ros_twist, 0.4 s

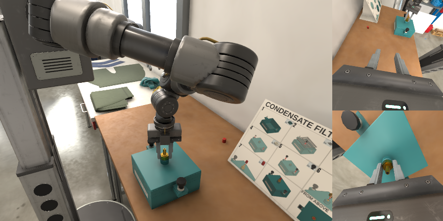R 316 -274 948, 0 0 -100, 93 -37 0, 29. L 488 240 1100, -2 -85 -53, -100 1 1, 40. Base. Camera 81 -813 1454, 36 80 -48, 91 -41 0

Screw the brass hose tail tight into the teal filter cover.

right_twist: {linear: {x: 0.000, y: 0.000, z: -0.001}, angular: {x: 0.00, y: 0.00, z: -2.03}}
right_gripper: {position: 0.000}
left_twist: {linear: {x: 0.000, y: 0.000, z: 0.000}, angular: {x: 0.00, y: 0.00, z: 0.00}}
left_gripper: {position: 0.040}
cmd_vel: {linear: {x: 0.000, y: 0.000}, angular: {z: 0.000}}
